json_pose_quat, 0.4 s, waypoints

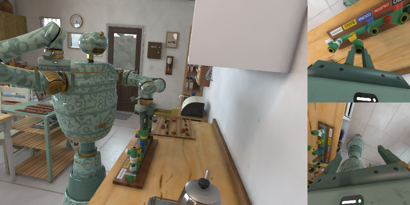R 252 -331 442, 0 0 -100, -50 -87 0, 110. L 454 16 237, 0 0 -100, 21 98 0, 22. Base. Camera 999 -735 619, -53 80 -26, 82 57 8
{"right": {"position": [0.252, -0.331, 0.442], "rotation": [0.001, 0.967, -0.256, 0.000], "gripper": 0.110}, "left": {"position": [0.454, 0.016, 0.237], "rotation": [0.000, -0.105, -0.994, -0.002], "gripper": 0.022}, "base": [0.000, 0.000, 0.000]}

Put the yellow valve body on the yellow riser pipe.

{"right": {"rotation": [0.000, 0.967, -0.256, 0.000]}, "left": {"position": [0.449, -0.014, 0.207], "rotation": [0.000, -0.175, -0.985, 0.002], "gripper": 0.000}}
